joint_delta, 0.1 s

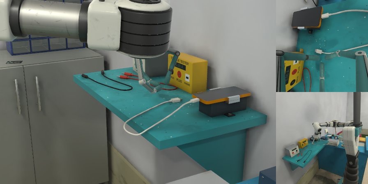R joints 90 28 -81 108 -122 98 89, 584 -36 29, 46 -11 -88, -86 21 -47, 19, tips 0 -15 167, 14 8 167, -14 8 167. Torso joints 273. Camera 190 -1012 375, 29 91 -31, 95 -31 -1

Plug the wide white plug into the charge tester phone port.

R500484497488484526550501t500500500i500500500m500500500
